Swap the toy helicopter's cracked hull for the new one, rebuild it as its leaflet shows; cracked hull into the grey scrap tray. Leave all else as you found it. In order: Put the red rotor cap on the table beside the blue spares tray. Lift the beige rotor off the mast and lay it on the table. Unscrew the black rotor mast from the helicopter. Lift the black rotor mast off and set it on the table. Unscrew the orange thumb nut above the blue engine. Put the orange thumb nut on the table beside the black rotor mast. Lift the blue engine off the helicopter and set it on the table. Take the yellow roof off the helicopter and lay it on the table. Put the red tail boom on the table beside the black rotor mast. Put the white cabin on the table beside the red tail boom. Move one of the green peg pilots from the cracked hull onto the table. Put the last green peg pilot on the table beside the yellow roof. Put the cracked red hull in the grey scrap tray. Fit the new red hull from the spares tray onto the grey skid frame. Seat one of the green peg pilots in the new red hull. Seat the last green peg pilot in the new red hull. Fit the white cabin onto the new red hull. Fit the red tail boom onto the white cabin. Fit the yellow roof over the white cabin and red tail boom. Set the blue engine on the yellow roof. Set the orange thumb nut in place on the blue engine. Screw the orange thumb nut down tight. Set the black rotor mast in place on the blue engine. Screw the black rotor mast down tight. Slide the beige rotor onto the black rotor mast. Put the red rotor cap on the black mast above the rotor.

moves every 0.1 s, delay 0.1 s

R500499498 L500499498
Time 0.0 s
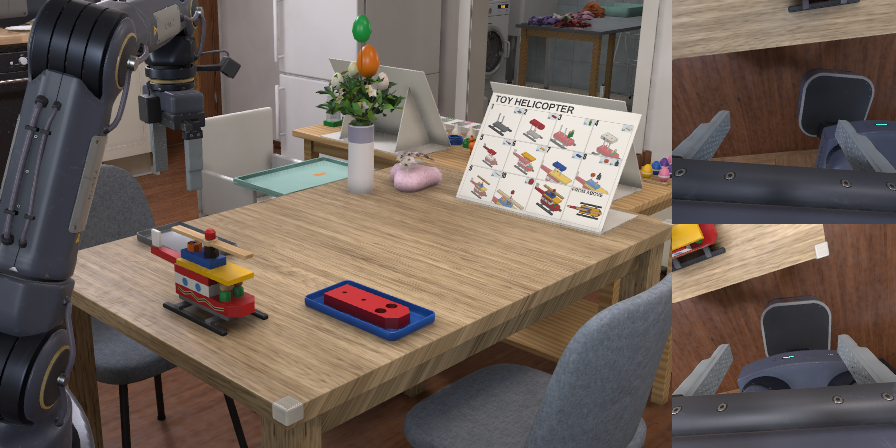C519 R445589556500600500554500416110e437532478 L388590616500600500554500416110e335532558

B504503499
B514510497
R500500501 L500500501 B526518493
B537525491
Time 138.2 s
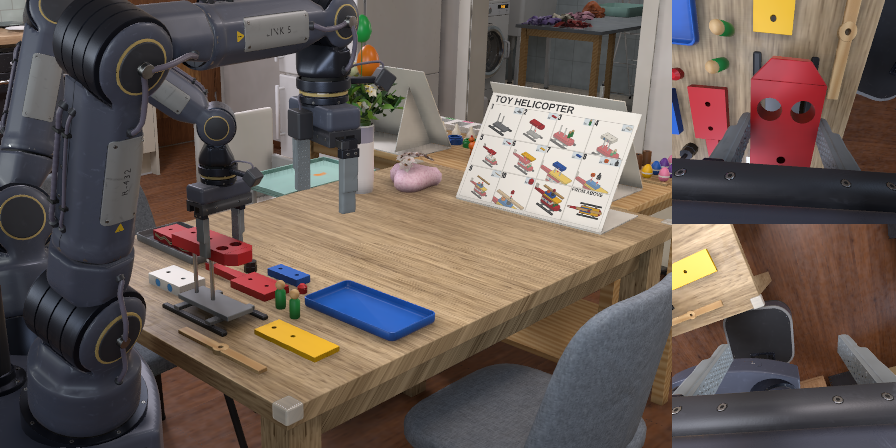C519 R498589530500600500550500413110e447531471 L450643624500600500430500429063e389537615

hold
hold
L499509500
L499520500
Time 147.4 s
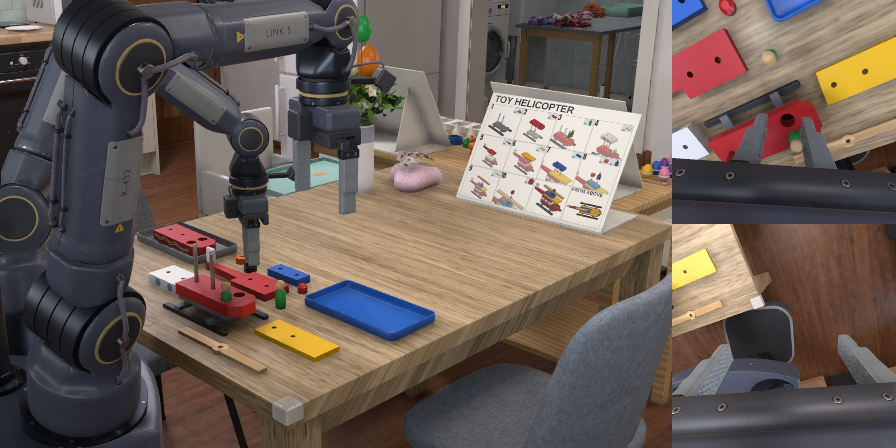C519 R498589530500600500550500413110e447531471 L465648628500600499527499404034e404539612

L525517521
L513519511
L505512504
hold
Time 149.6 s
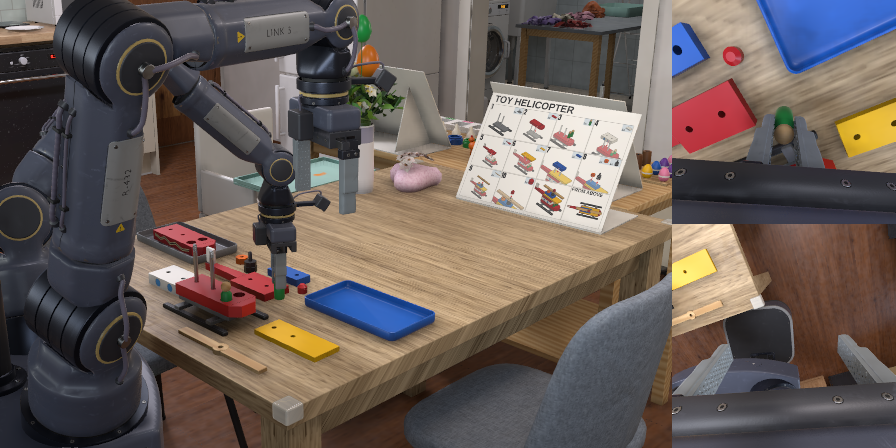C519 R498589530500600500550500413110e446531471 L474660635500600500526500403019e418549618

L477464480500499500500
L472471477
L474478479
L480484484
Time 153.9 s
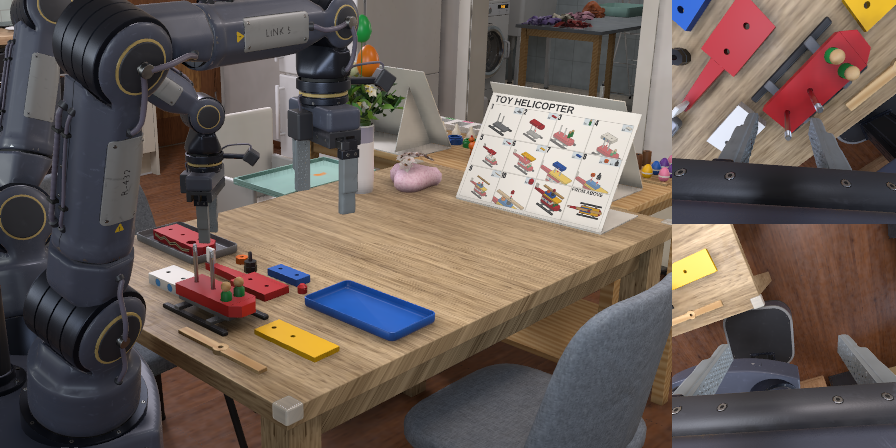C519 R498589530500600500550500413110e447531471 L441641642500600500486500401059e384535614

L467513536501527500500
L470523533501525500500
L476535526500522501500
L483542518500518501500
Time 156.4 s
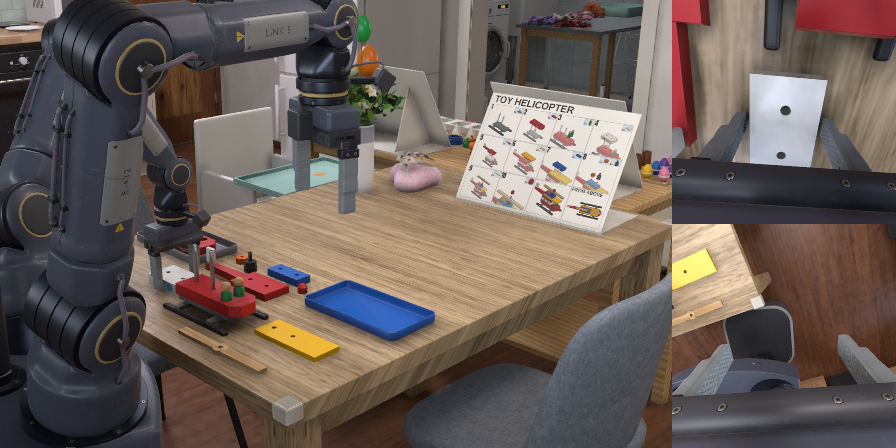C519 R498589530500600500550500413110e446531471 L422674664500600500430500428064e391550634

hold
hold
hold
L500488499
L500475499
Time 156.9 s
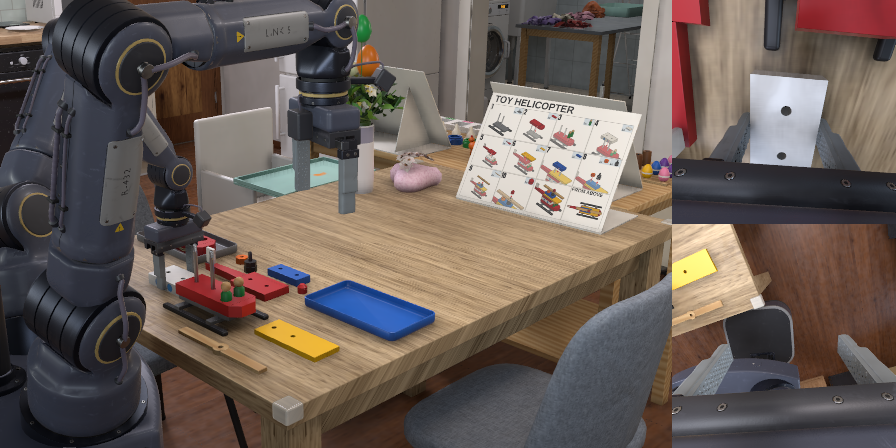C519 R498589530500600500550500413110e446531471 L422674664500600500430500428063e391550634

L501461498
L504453496
L509449493
L512452489
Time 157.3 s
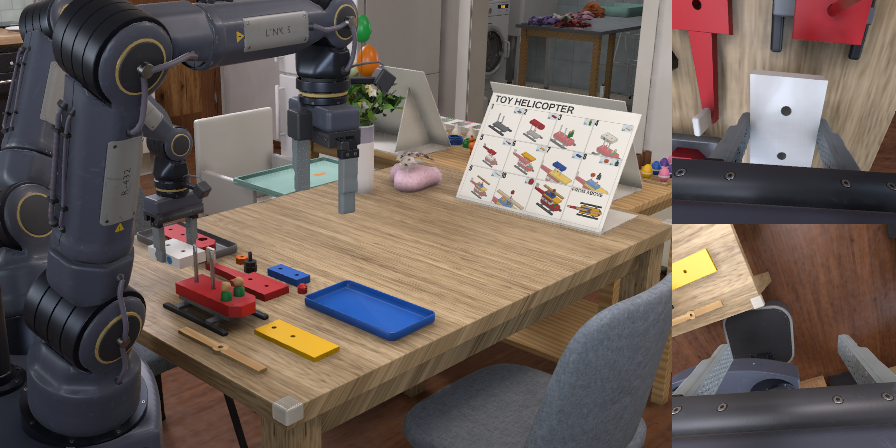C519 R498589530500600500550500413110e447531471 L424654662500600500430500428063e383541623

L519457485
L527465480
L533477475
L537487472
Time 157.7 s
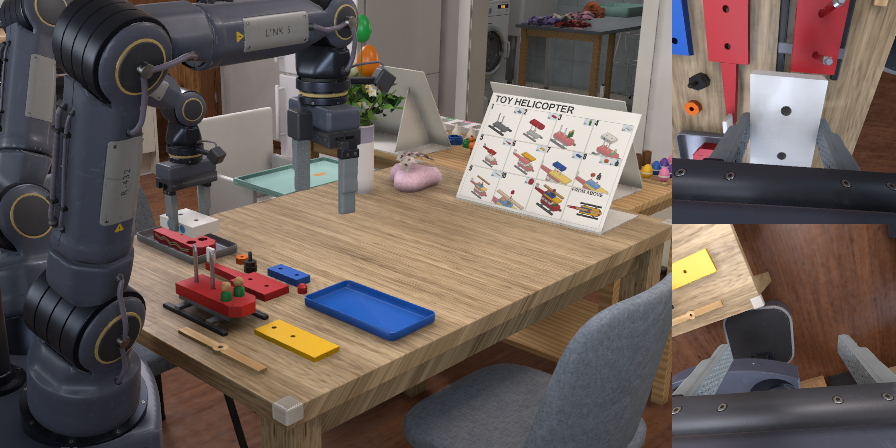C519 R498589530500600500550500413110e447531471 L433640656500600500430500428063e380537618

L540495470
L539498471
L532499476
L523499482
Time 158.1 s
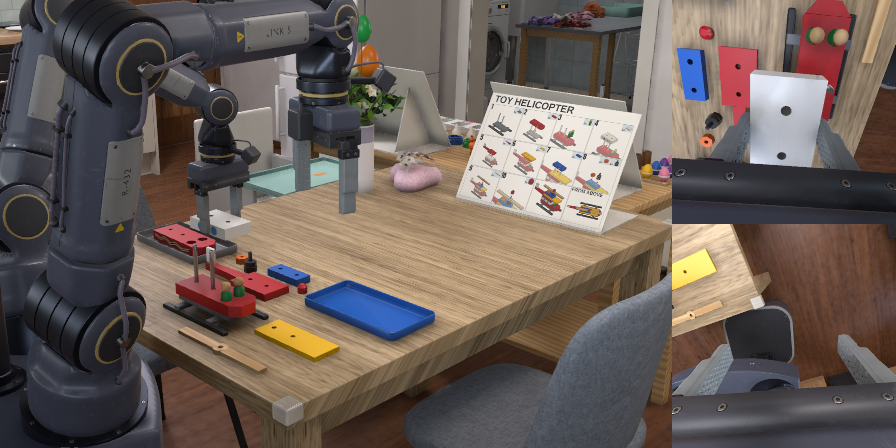C519 R498589530500600500550500413110e447531471 L449638644500600500430500428063e387538617

L512499490
hold
hold
hold
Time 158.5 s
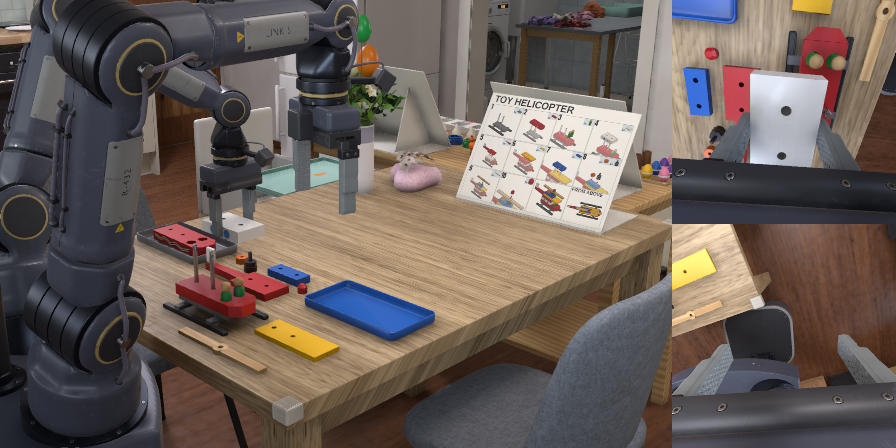C519 R498589530500600500550500413110e446531471 L454638640500600500430500428063e391538617

L488500494
L476501488
L471502486
L474503488
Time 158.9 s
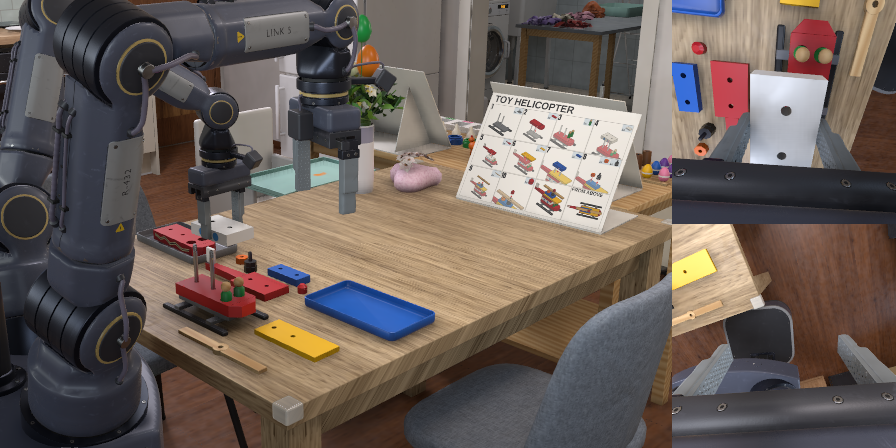C519 R498589530500600500550500413110e446531471 L448638637500600500430500428063e387537616

L482506492
L489509495
L494510497
L498509499
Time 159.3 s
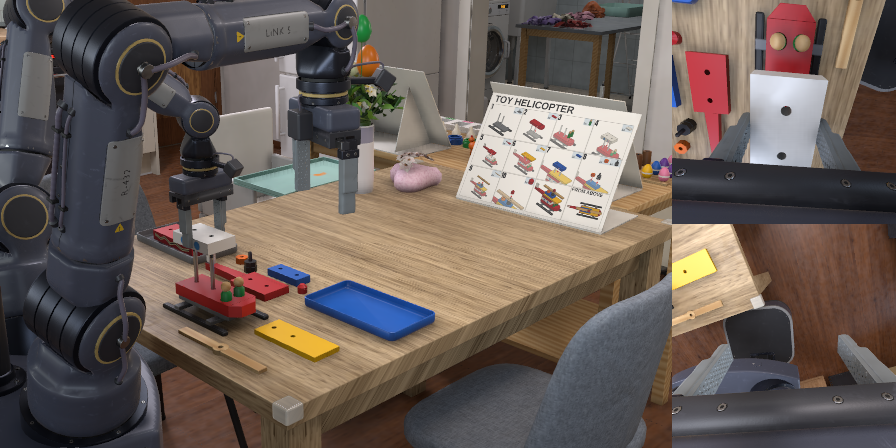C519 R498589530500600500550500413110e447531471 L441642634500600500430500428063e382535614

hold
hold
L499499499
hold
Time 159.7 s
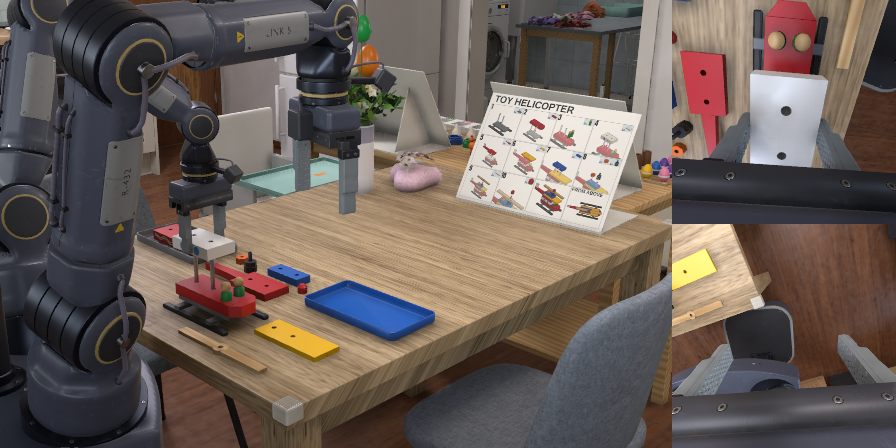C519 R498589530500600500550500413110e447531471 L441644634500600500430500428063e383536614

hold
hold
L499509500
L499521500
L499529499
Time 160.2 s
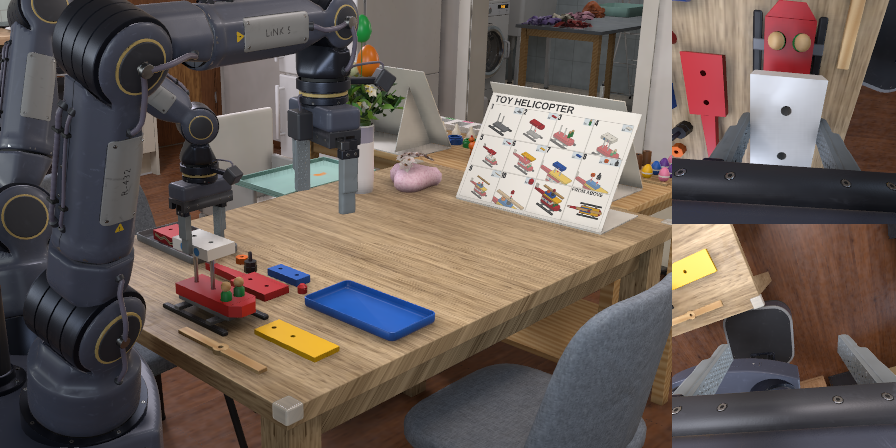C519 R498589530500600500550500413110e447531471 L441647634500600500430500428063e386537616

L500530499
L500526499
L499521500500500500518
L499512500
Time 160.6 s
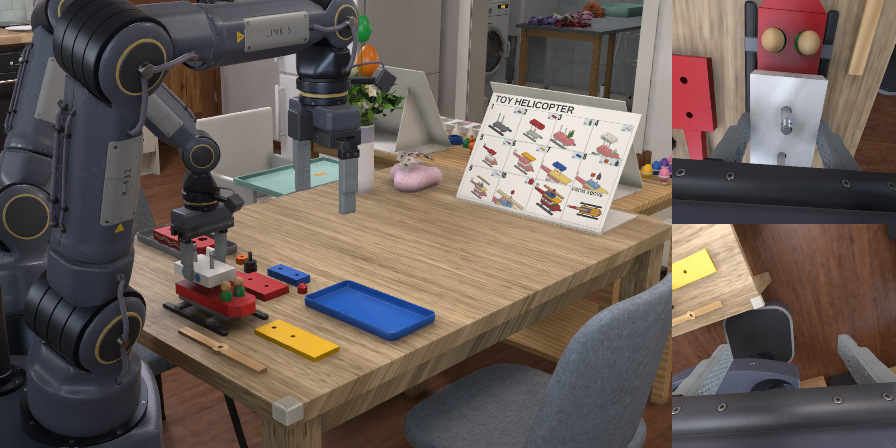C519 R498589530500600500550500413110e447531471 L441658634500600500430500428063e392540620

L499505499
hold
hold
hold
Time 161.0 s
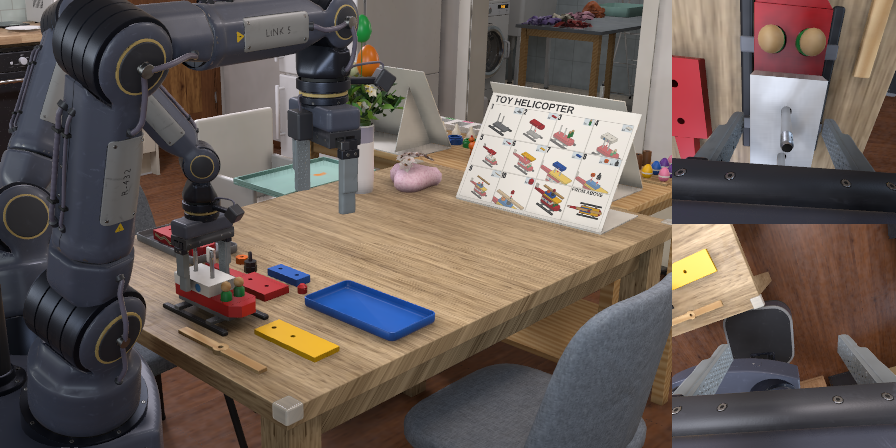C519 R498589530500600500550500413110e446531471 L441662634500600500430500428081e394541621

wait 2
L499489500
L500479501
L506474508
L514475518
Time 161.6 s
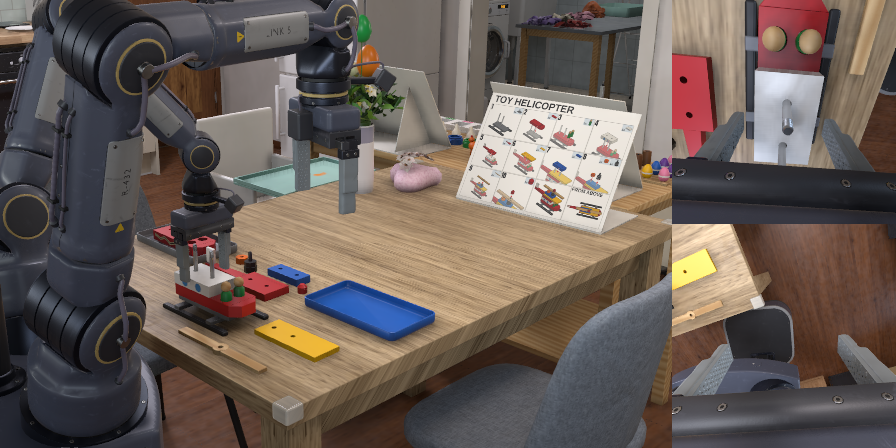C519 R498589530500600500550500413110e446531471 L442655635500600500430500428081e390539619

L523483531
L530492540
L532502543
L531508541
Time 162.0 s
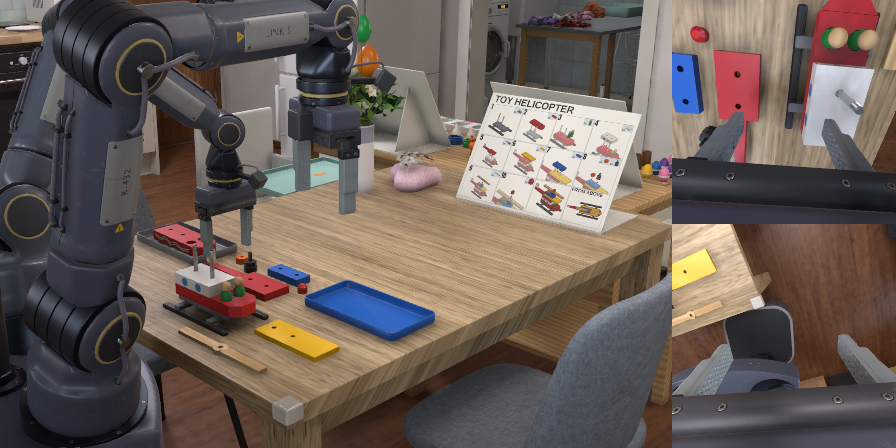C519 R498589530500600500550500413110e447531471 L452650649500600499430499428081e394542622

L522515529501501499500
L513519517
L505513507
hold
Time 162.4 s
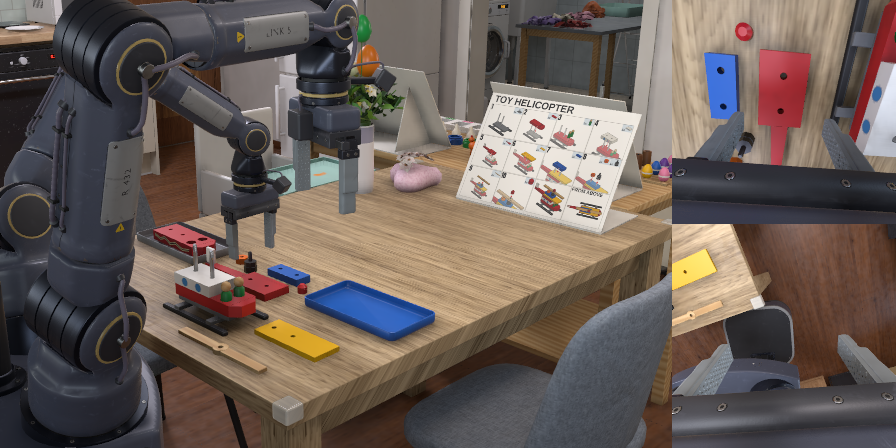C519 R498589530500600500550500413110e446531471 L461657661500600500430500429081e405552631

hold
hold
L500508499
L500518499
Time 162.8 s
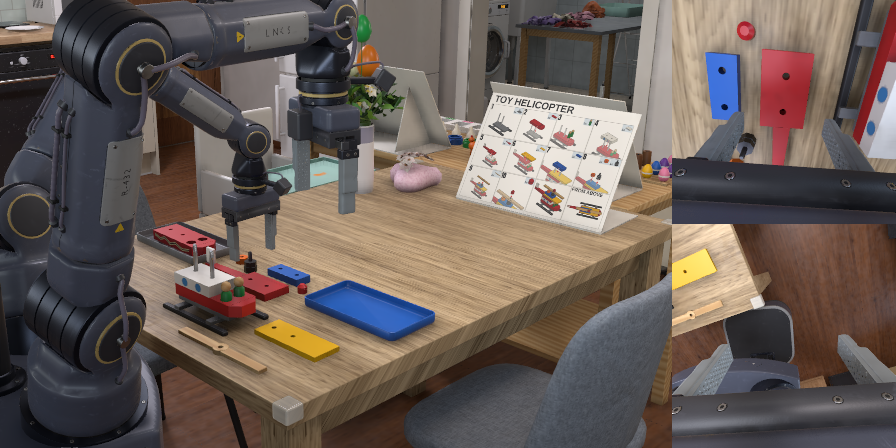C519 R498589530500600500550500413110e446531471 L461657661501600500430500429081e405552630

L499528500
L499533500
L499529500
L499519500500500500472
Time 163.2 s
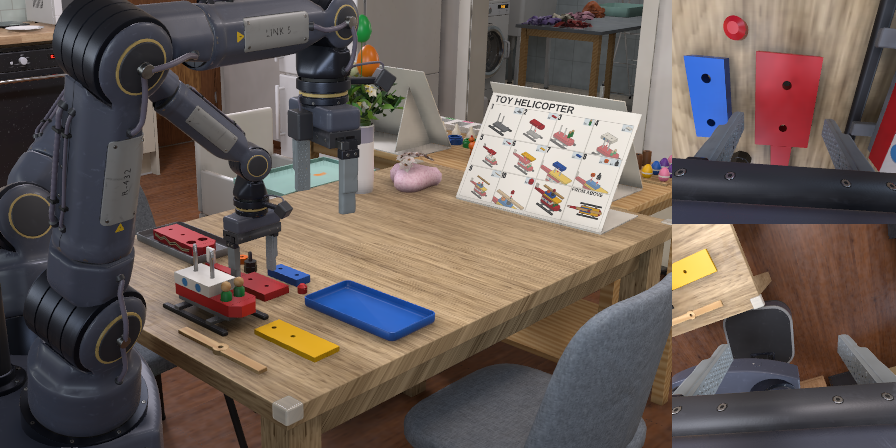C519 R498589530500600500550500413110e446531471 L461671661500600500430500429081e410558634

L499510499
L500504499
hold
hold
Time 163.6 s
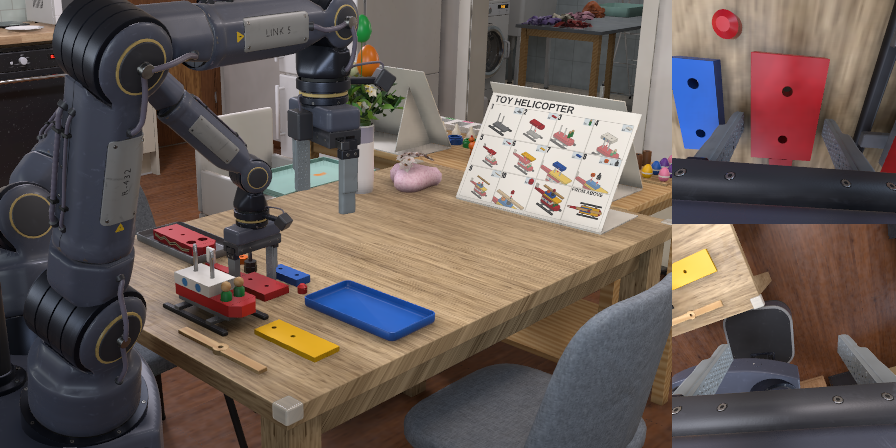C519 R498589530500600500550500413110e446531471 L461674661500600500430500429081e411560635

hold
hold
hold
hold
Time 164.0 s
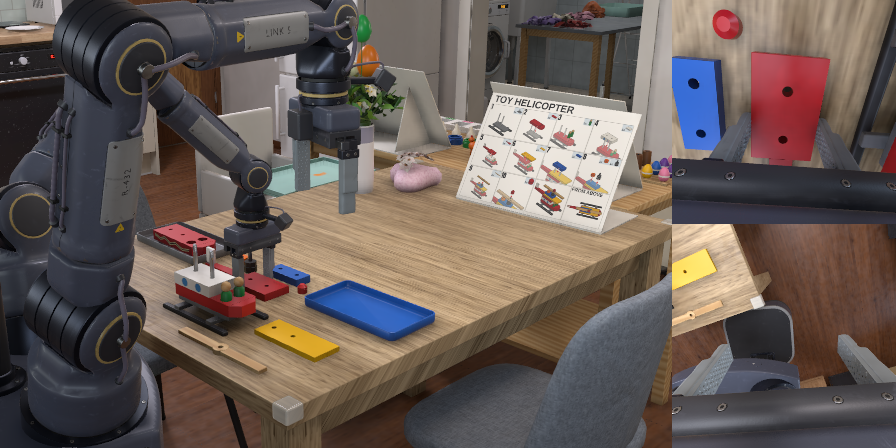C519 R498589530500600500550500413110e446531471 L461674661500600500430500429063e411560635

L499486498
L498472496
L497460491e487476484
L495453484
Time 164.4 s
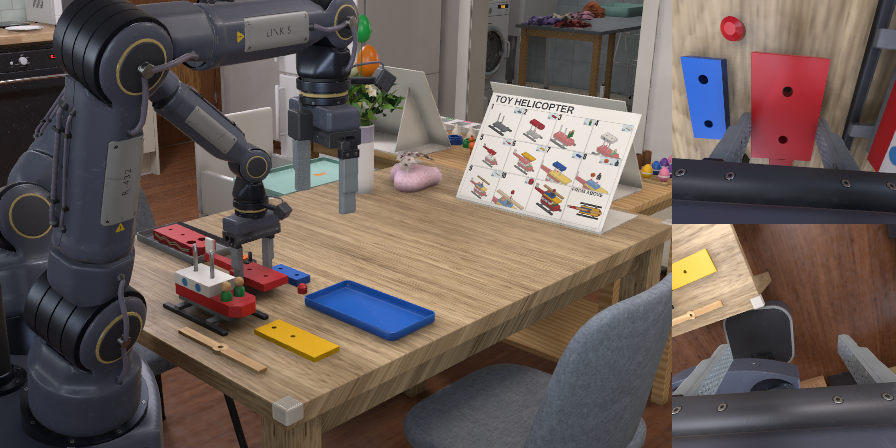C519 R498589530500600500550500413110e446531471 L460664659501600500430500429063e408554631

L493451476
L490454470
L490459469500499501500
L491462470
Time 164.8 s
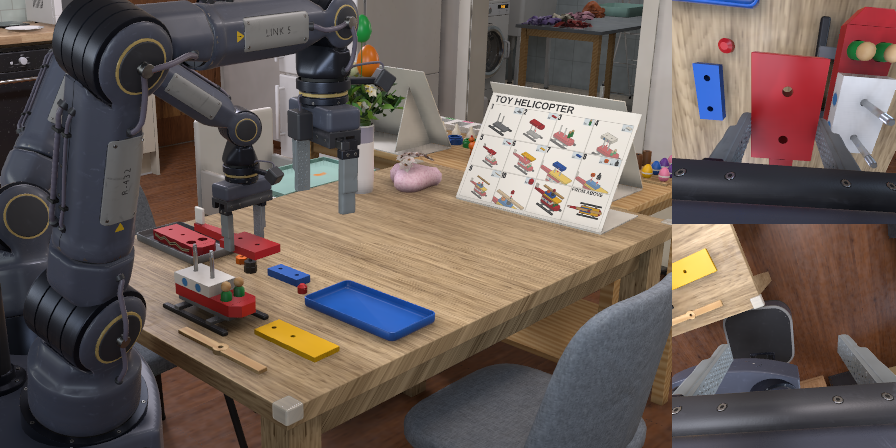C519 R498589530500600500550500413110e446531471 L457645647500600500430501428063e397542621

L493475476
L494489483
L497497491
hold
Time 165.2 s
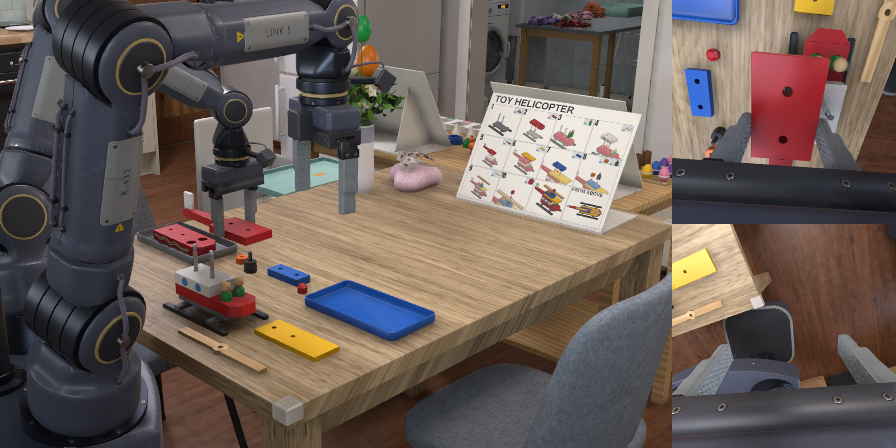C519 R498589530500600500550500413110e447531471 L455638640500600500430500428063e392538617

hold
L499499500
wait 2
L489500498
L479501496
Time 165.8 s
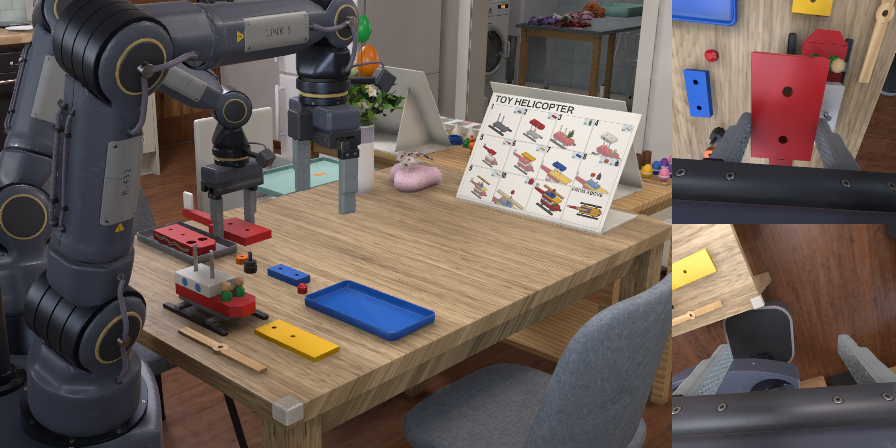C519 R498589530500600500550500413110e446531471 L455638640500600500430500428063e392538617

L470501495
L467501494
L473502495
L482504496
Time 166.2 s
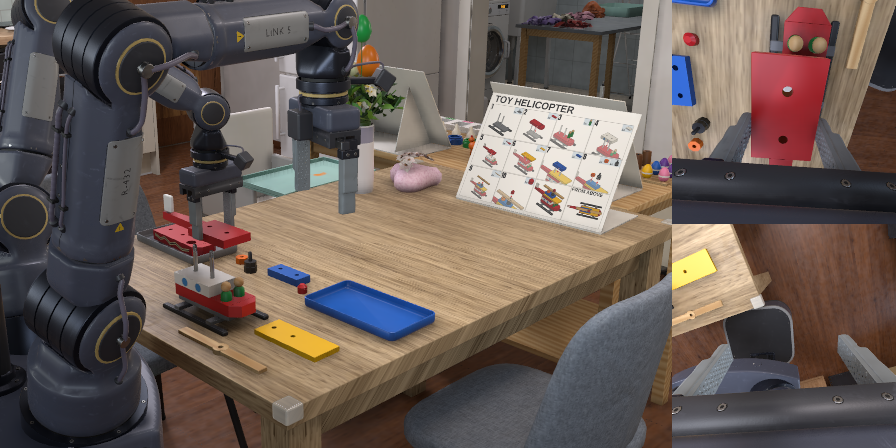C519 R498589530500600500550500413110e446531471 L442639638500600500430500428063e382535613

L489507498
L493508499
L497508499
L499507499
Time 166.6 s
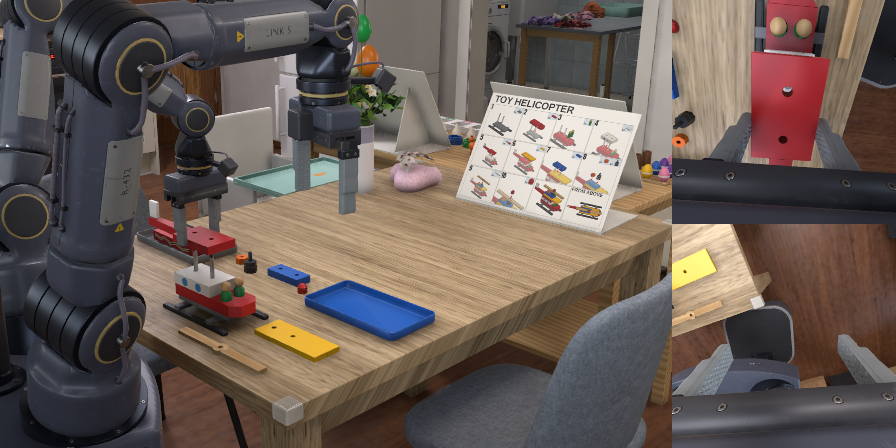C519 R498589530500600500550500413110e447531471 L438642637500600500430500428063e381535614

L499504499
hold
hold
hold
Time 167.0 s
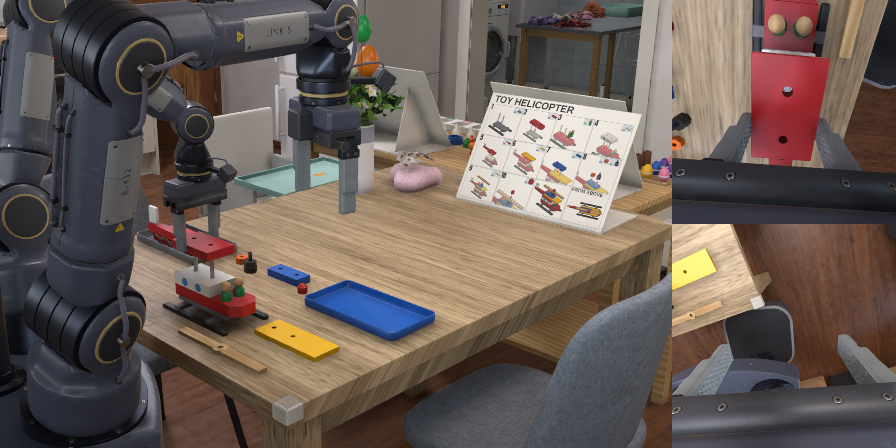C519 R498589530500600500550500413110e447531471 L438644637500600500430500428063e382535614

L500506499
L500514500
L499520500
L499522500
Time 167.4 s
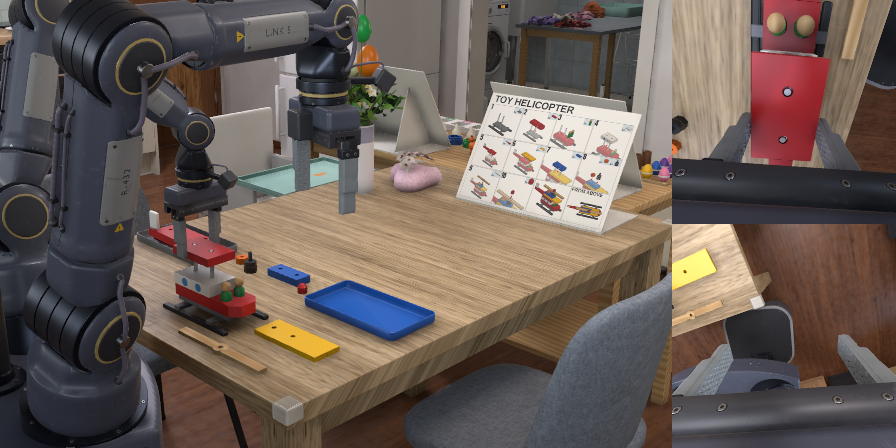C519 R498589530500600500550500413110e447531471 L438648637500600500430500428063e384536615

L499519499
L499514499500500499517
L499507499
hold
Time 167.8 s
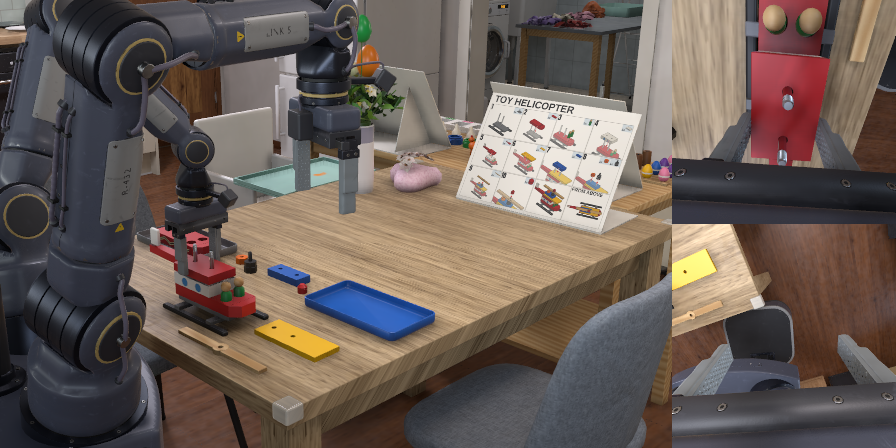C519 R498589530500600500550500413110e446531471 L438656637500600500430500428063e389539619

hold
L500499500
hold
hold
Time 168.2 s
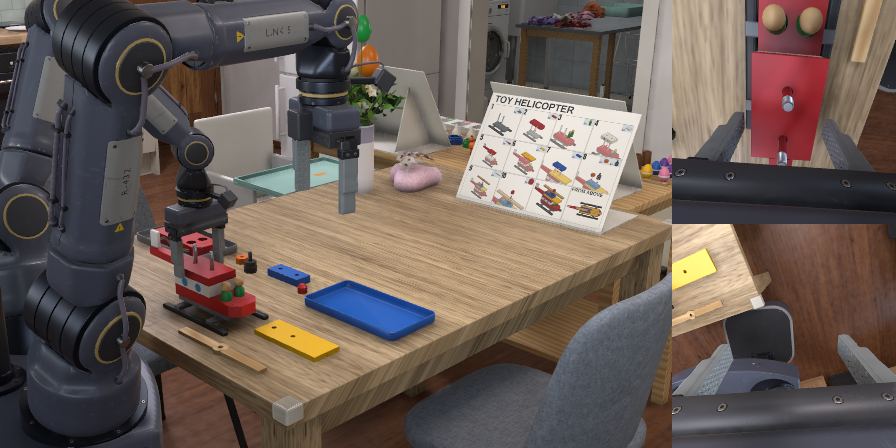C519 R498589530500600500550500413110e446531471 L438656637500600500430500428080e389539619

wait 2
L499492499
L499482499
L499472499
L501468498
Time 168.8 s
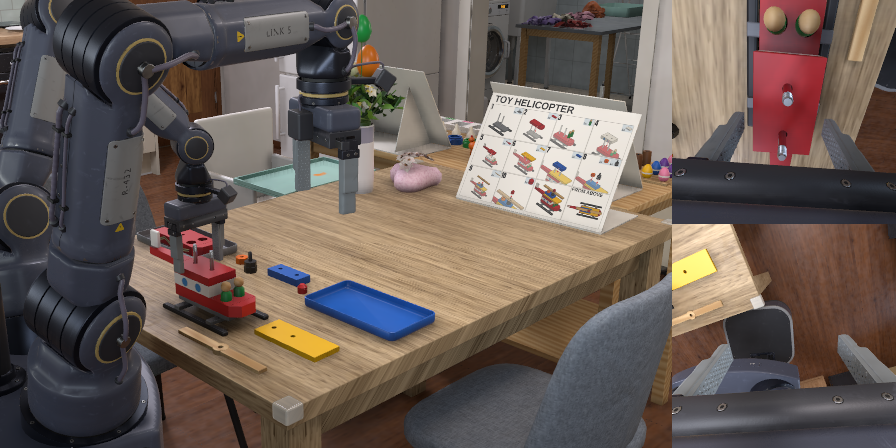C519 R498589530500600500550500413110e447531471 L438651637501600500430500428080e384536616

L507475494
L515487488500500501496
L525499479
L534507472500500500500
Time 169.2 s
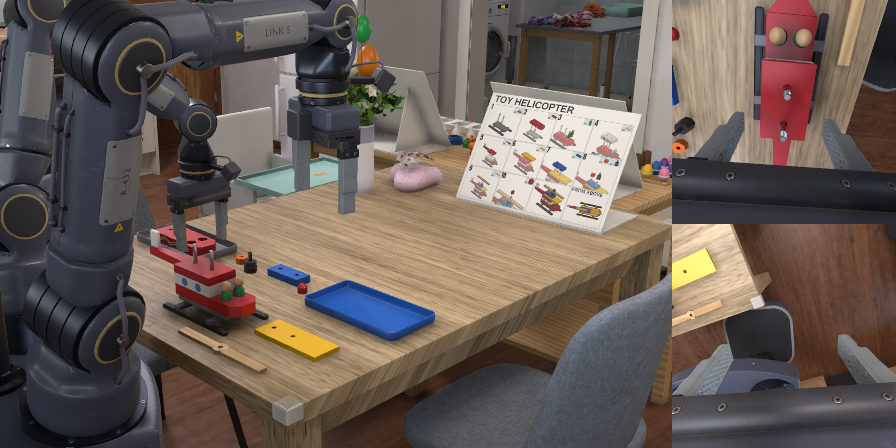C519 R498589530500600500550500413110e447531471 L441643634500600500430500428080e383535614

L538511468
L539513467
L539513468
L538513468
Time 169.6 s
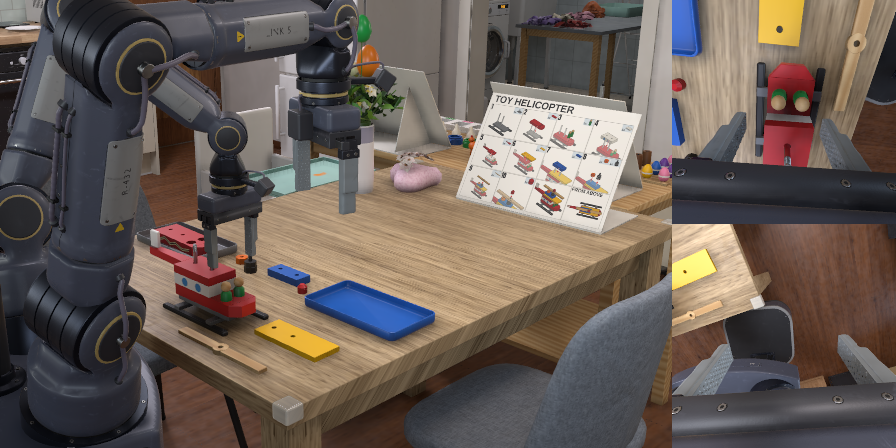C519 R498589530500600500550500413110e447531471 L459648620500600500430500428076e402539614

L538514468
L537517469
L534523472500501499500
L529529476
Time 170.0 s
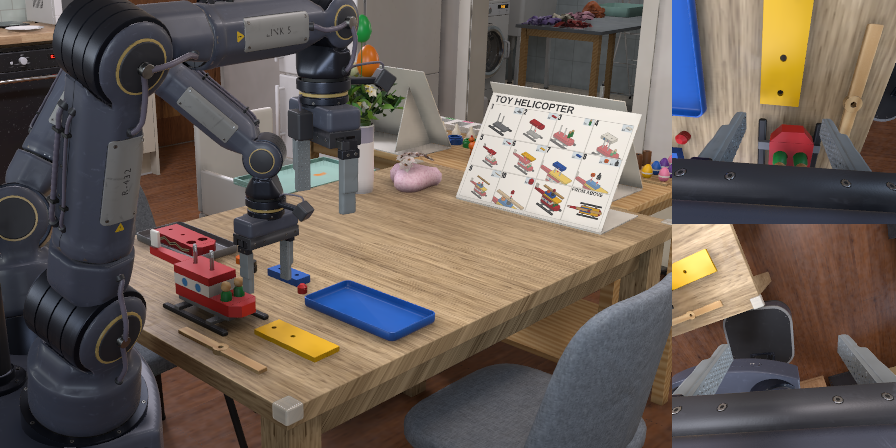C519 R498589530500600500550500413110e446531471 L476655606500600500430500428076e419546611

L519530484
L509525492
L502514498
hold
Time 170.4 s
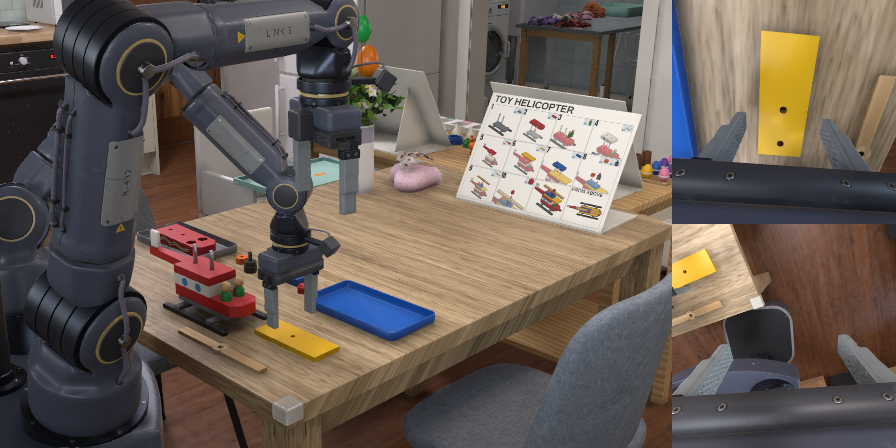C519 R498589530500600500550500413110e446531471 L483667600500600500430500429076e429552609

hold
hold
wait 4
L499500501
hold
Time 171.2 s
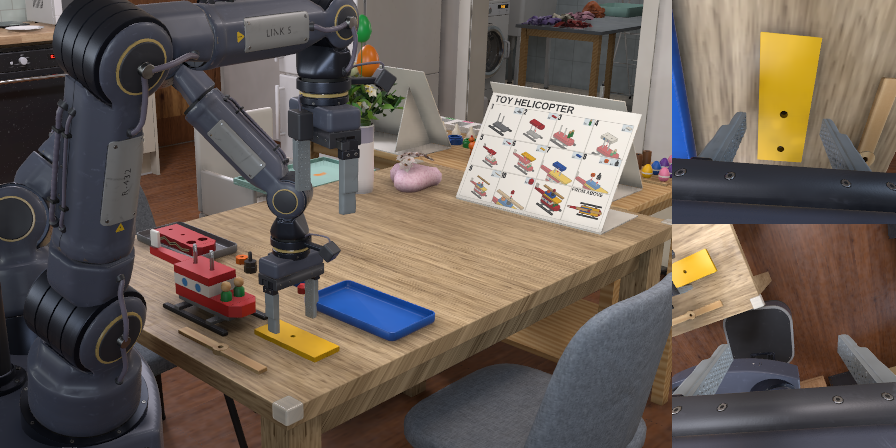C519 R498589530500600500550500413110e446531471 L483667600500600500430500429076e429552609

hold
hold
L499506499
L499514499
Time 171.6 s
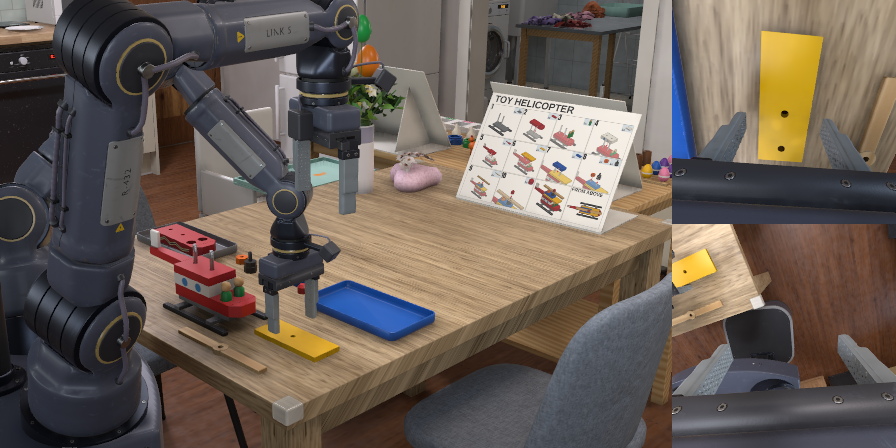C519 R498589530500600500550500413110e446531471 L483667601500600500430500429076e429552609

L499517500
L499514500500500500472
L499508500
L499503500
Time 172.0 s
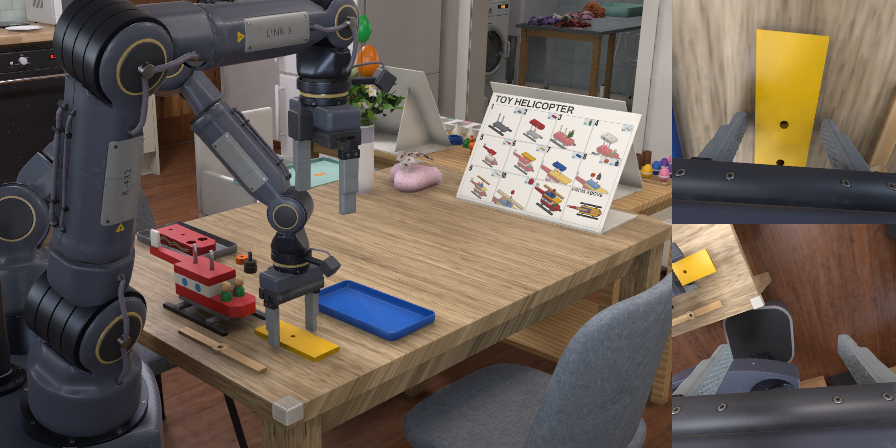C519 R498589530500600500550500413110e446531471 L483674601500600500430500429076e432556609

hold
hold
hold
hold
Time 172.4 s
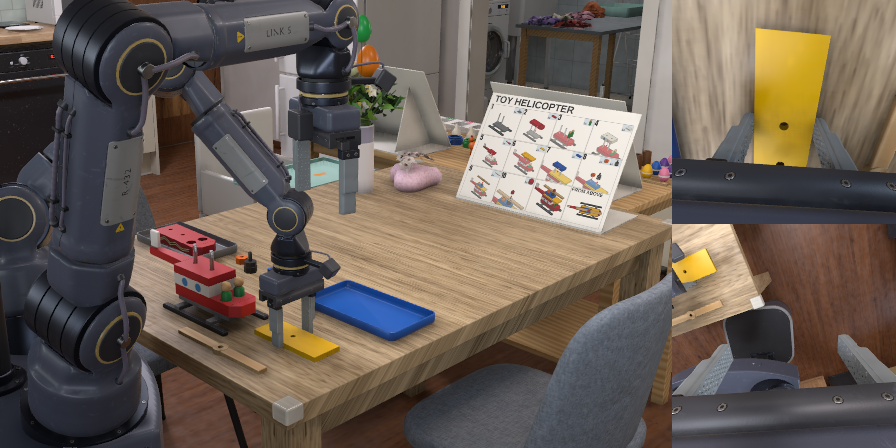C519 R498589530500600500550500413110e446531471 L483675601500600500430500429059e433556609

hold
L499486501
L497472503
L492460509
L486455517
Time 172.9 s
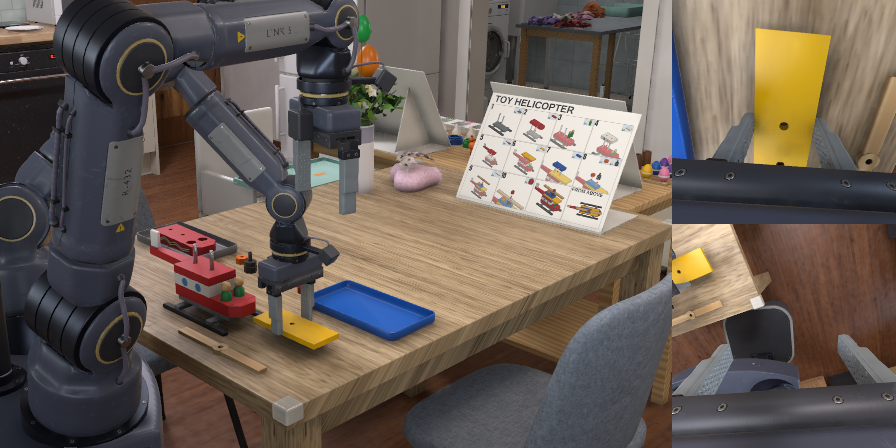C519 R498589530500600500550500413110e446531471 L482667602501600500430501429059e429553610

L480456525
L476462530
L474467535
L471470538
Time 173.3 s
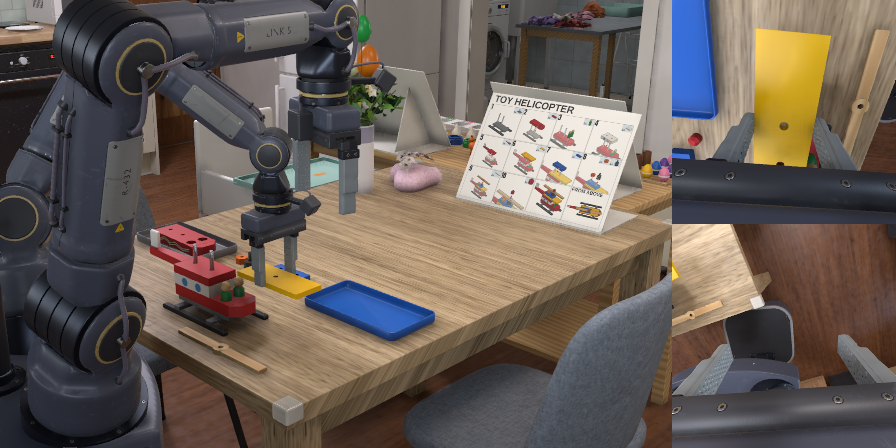C519 R498589530500600500550500413110e446531471 L474649613501600500430501429059e413544613

L470473539500499501500
L471475539
L471479539
L473485536
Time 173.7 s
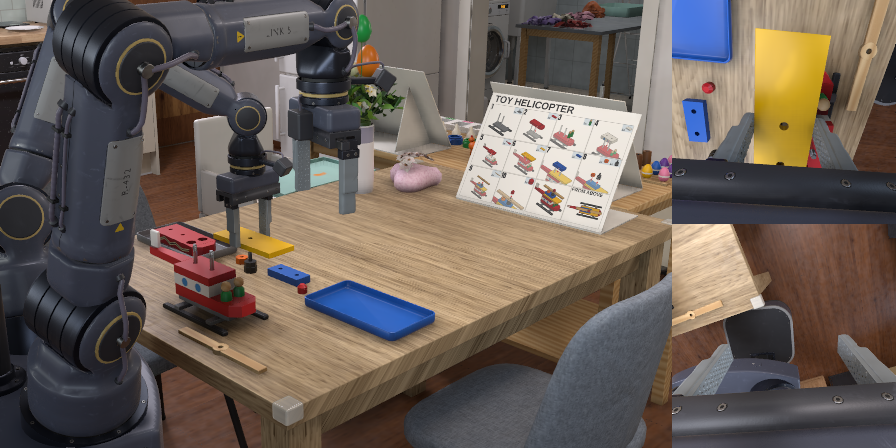C519 R498589530500600500550500413110e446531471 L460637632500600500430500428059e394538616

L480498526
L488508515
L495508506
L498503501
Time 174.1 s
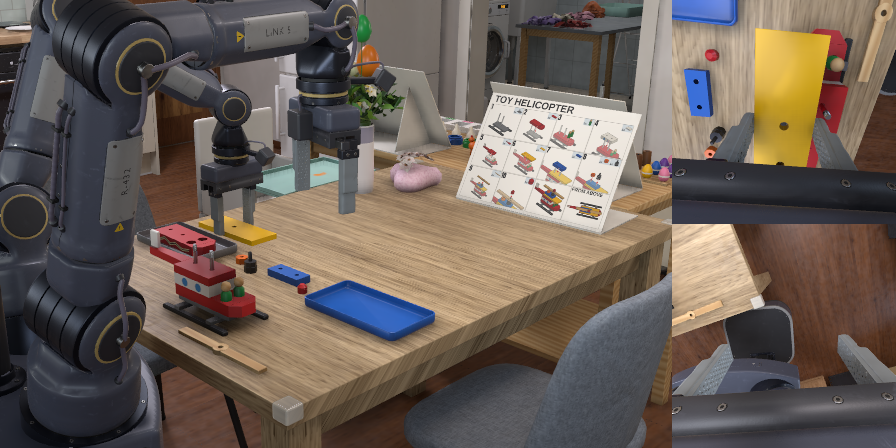C519 R498589530500600500550500413110e446531471 L454638640500600500430500428059e391538618

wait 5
L500499499
hold
hold
hold
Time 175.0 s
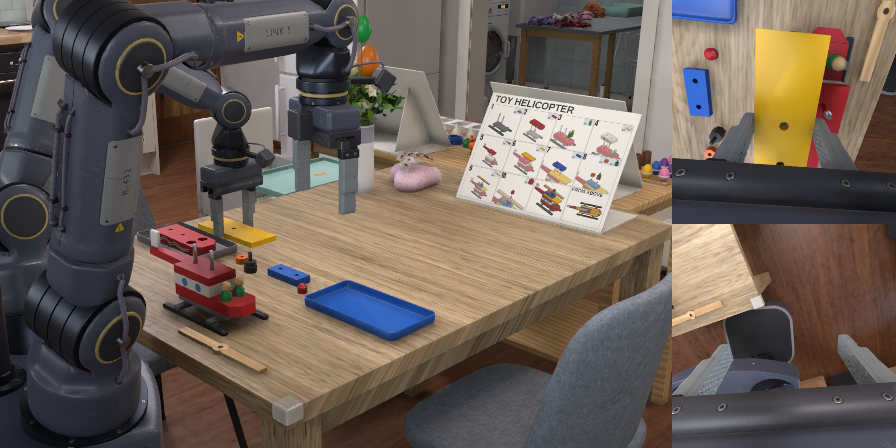C519 R498589530500600500550500413110e446531471 L454638640500600500430500428059e391538618

L490500490
L482501482
L479502479500500499500
L481504481
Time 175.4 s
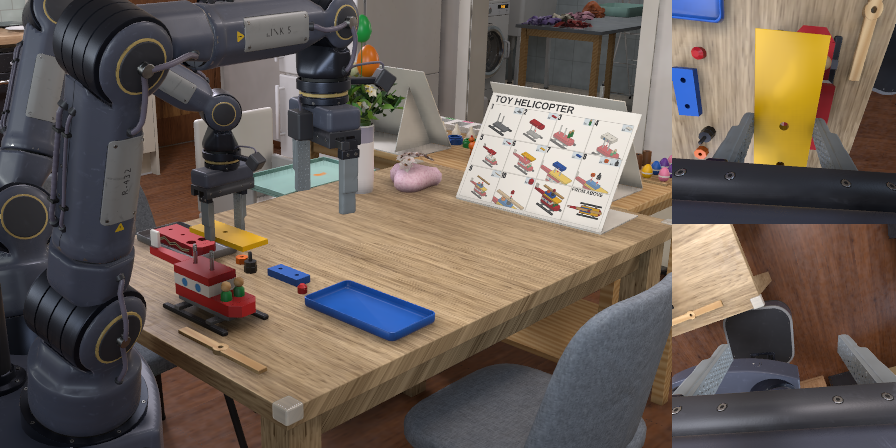C519 R498589530500600500550500413110e446531471 L449639634500600500430500428059e386536615

L486507486
L492509492
L496510496
L498509498
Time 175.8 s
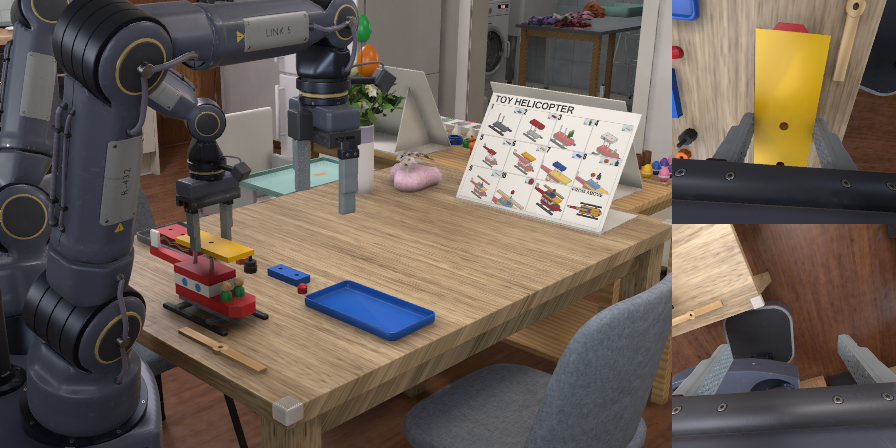C519 R498589530500600500550500413110e447531471 L445643630500600500430500428059e385536614

hold
hold
hold
L500508500
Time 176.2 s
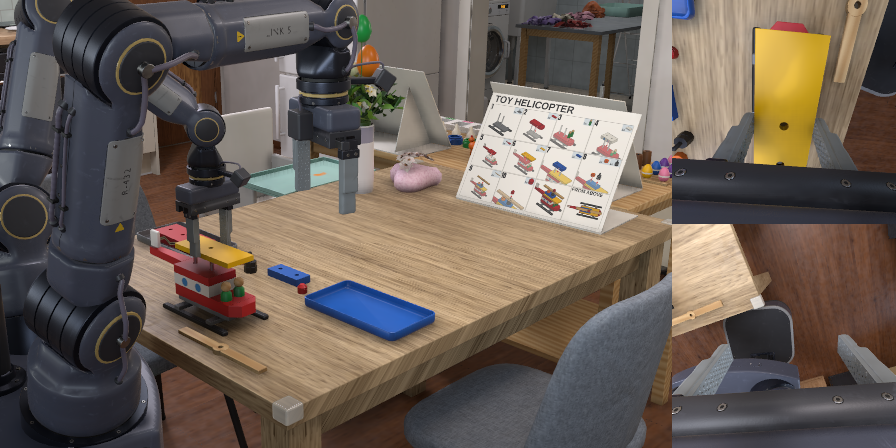C519 R498589530500600500550500413110e447531471 L445644630500600500430500428059e385536615

L500516500
L499518500
L499515499500500500518
L499509499
